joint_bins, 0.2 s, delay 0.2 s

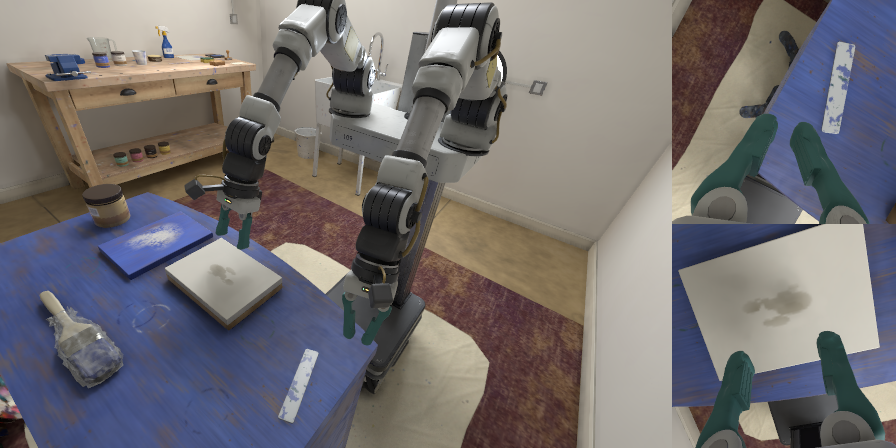R joints -13 52 -3 81 -3 30 15, 596 -82 963, 30 0 -95, 0 -100 0, 50. L joints -2 53 -8 84 -3 18 17, 614 235 954, 41 14 -90, 27 -96 -2, 12. Torso joints 740. Camera 892 350 1357, -69 -44 -57, -59 80 9

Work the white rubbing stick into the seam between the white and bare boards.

128 128 128 128 128 128 128 177 120 159 118 86 131 135 145 41 128
